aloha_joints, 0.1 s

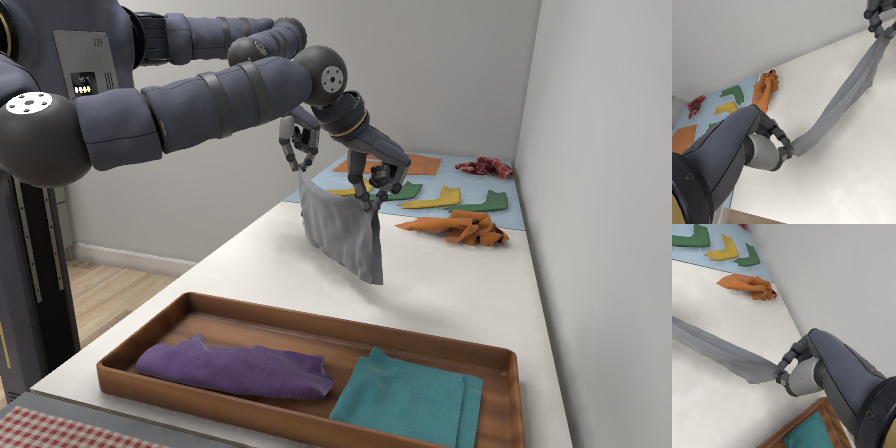R joints 70 25 -63 79 70 -64 3, 639 -35 173, -2 8 -100, 70 71 4, 0, tips 16 40 122, 16 56 124, 7 45 63, -10 43 56, -22 42 51. L joints 95 47 -100 133 54 -91 115, 451 153 174, 0 -12 -99, -91 -41 5, 0, tips 17 -41 123, 16 -55 124, 7 -45 63, -10 -43 56, -22 -42 51. Torso joints 654. Base. Camera 780 -745 401, -25 91 -34, 96 28 4
[1.654, 0.819, -1.751, 2.328, 0.936, -1.583, 1.998, 0.00, 0.017, -0.041, 0.123, 0.016, -0.055, 0.124, 0.007, -0.045, 0.063, -0.010, -0.043, 0.056, -0.022, -0.042, 0.051, 1.225, 0.429, -1.107, 1.377, 1.227, -1.115, 0.060, 0.00, 0.016, 0.040, 0.122, 0.016, 0.056, 0.124, 0.007, 0.045, 0.063, -0.010, 0.043, 0.056, -0.022, 0.042, 0.051, 0.654, 0.000, 0.000, 0.000]

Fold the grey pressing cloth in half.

[1.654, 0.818, -1.751, 2.328, 0.936, -1.583, 1.999, 0.00, 0.017, -0.053, 0.118, 0.019, -0.043, 0.119, 0.007, -0.045, 0.063, -0.010, -0.043, 0.056, -0.021, -0.042, 0.051, 1.224, 0.429, -1.107, 1.377, 1.227, -1.115, 0.060, 0.00, 0.016, 0.051, 0.118, 0.018, 0.045, 0.119, 0.007, 0.045, 0.063, -0.010, 0.043, 0.056, -0.021, 0.041, 0.051, 0.654, 0.000, 0.000, 0.000]
